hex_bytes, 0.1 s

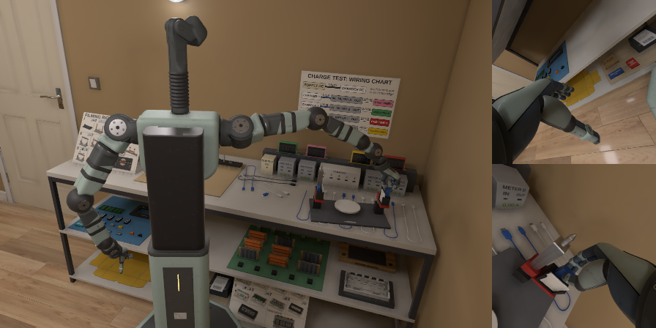R 635 680 1333, 0 100 5, 99 0 -11, 7, tips 12 29 104, 19 48 105, 5 49 104, -8 36 47. L -528 1092 1292, 2 100 1, 4 1 -100, 81, tips 13 10 103, 18 -89 104, 3 -90 105, -11 -90 102. Base. Camera 1620, 1 40 92, 100 -3 0

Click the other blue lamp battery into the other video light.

800800800800800800EDB7F97BE81380282780D80182180D800800800800800800800800800000800800800800800800800800800800800800800800800
